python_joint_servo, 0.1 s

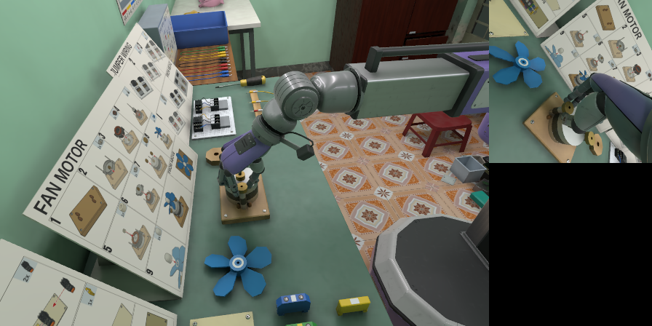R joints -6 95 178 -4 -58 -9, 813 78 86, 3 -16 -99, 98 22 -1, 17, tips 13 31 121, 24 63 123, 6 62 122, -9 31 76, -17 31 67. Torso joints 532. Base. Camera 816 528 538, -2 -76 -65, -99 9 -7
arm.servo_j([-0.107, 1.656, 0.178, -0.072, -1.005, -0.151])
arm.gripper.move(0.017)
arm.move_thumb(0.013, 0.031, 0.121)
arm.move_index(0.024, 0.063, 0.123)
arm.move_middle(0.006, 0.062, 0.122)
arm.move_ring(-0.009, 0.031, 0.076)
arm.move_little(-0.017, 0.031, 0.067)
torso.move(0.532)
base.move(0.000, 0.000, 0.000)

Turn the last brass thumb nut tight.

arm.servo_j([-0.190, 1.653, 0.196, -0.444, -1.151, 0.487])
arm.gripper.move(0.002)
arm.move_thumb(0.018, 0.045, 0.117)
arm.move_index(0.023, 0.054, 0.121)
arm.move_middle(0.005, 0.055, 0.119)
arm.move_ring(-0.009, 0.030, 0.072)
arm.move_little(-0.016, 0.030, 0.063)
